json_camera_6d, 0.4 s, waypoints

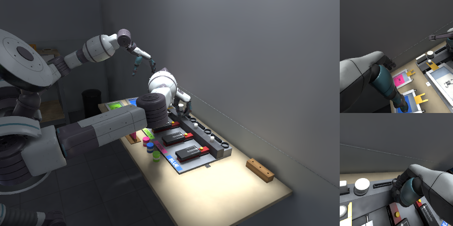R 72 1 1430, -4 88 48, 97 14 -19, 5, tips 13 45 152, 35 69 155, 9 74 154. L -169 -266 1554, -3 88 47, -86 21 -46, 119, tips 22 14 152, 30 -130 154, 6 -130 154. Base. Camera 1616, 4 -88 -46
{"right": {"position": [0.072, 0.001, 1.430], "rotation": [0.231, -0.457, 0.859, 0.972, 0.141, -0.187], "gripper": 0.005, "thumb": [0.013, 0.045, 0.152], "index": [0.035, 0.069, 0.155], "middle": [0.009, 0.074, 0.154]}, "left": {"position": [-0.169, -0.266, 1.554], "rotation": [0.508, 0.417, -0.754, -0.861, 0.210, -0.463], "gripper": 0.119, "thumb": [0.022, 0.014, 0.152], "index": [0.030, -0.130, 0.154], "middle": [0.006, -0.130, 0.154]}, "base": [0.000, 0.000, 0.000]}

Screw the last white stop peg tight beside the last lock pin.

{"right": {"position": [0.072, 0.000, 1.428], "rotation": [0.230, -0.444, 0.866, 0.972, 0.140, -0.186], "gripper": 0.008, "thumb": [0.013, 0.044, 0.152], "index": [0.035, 0.070, 0.155], "middle": [0.009, 0.075, 0.155]}, "left": {"position": [-0.140, -0.266, 1.599], "rotation": [0.509, 0.417, -0.753, -0.860, 0.207, -0.467], "gripper": 0.119, "thumb": [0.022, 0.014, 0.152], "index": [0.030, -0.130, 0.154], "middle": [0.006, -0.130, 0.154]}, "base": [0.000, 0.000, 0.000]}
